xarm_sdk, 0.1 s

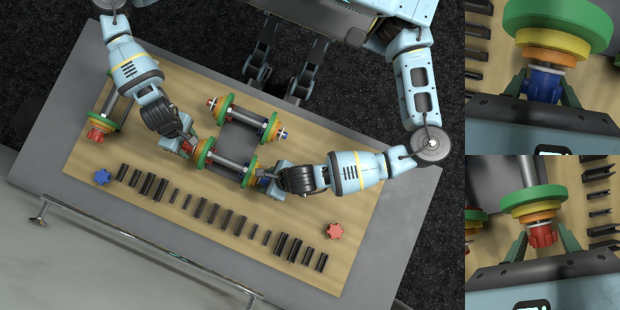R 579 -155 89, 13 34 -93, 99 0 14, 58. L 581 104 46, 13 -34 -93, -99 0 -14, 58. Base. Camera 664 36 1160, -10 -5 -99, -40 92 -1
right.set_servo_cartesian([578.5, -154.7, 88.9, 171.6, -19.8, 92.9])
right.set_gripper_position(449)
left.set_servo_cartesian([580.8, 103.8, 46.2, -171.3, -19.8, -93.1])
left.set_gripper_position(450)
base.move(0.0, 0.0, 0.0)

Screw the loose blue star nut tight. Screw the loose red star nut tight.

right.set_servo_cartesian([577.8, -154.7, 89.6, 171.5, -19.8, 92.9])
left.set_servo_cartesian([571.4, 102.9, 84.2, -171.3, -19.8, -93.1])
left.set_gripper_position(449)
base.move(0.1, 0.0, 0.0)
